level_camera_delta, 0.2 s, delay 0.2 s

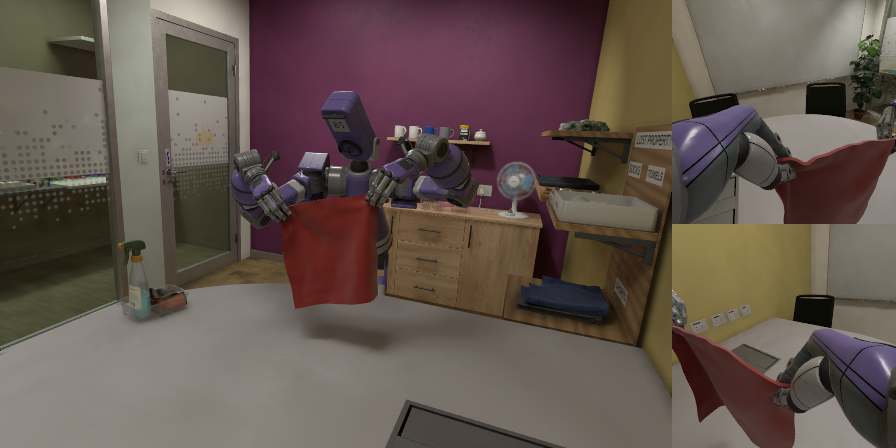R -127 231 1104, 64 76 -11, -4 -12 -99, 0, tips 14 39 125, 22 50 125, 4 48 126, -13 47 122. L 101 168 1041, -54 84 6, 42 21 89, 0, tips 15 -39 124, 22 -52 126, 4 -51 127, -12 -47 122. Base. Camera 617, 1 22 97, 100 -4 0

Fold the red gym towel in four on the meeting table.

R494457484492498518501t506541477i496476487m502487493r500500500 L508504497501493495500t506459477i497527486m502515491r500499500 B500500500
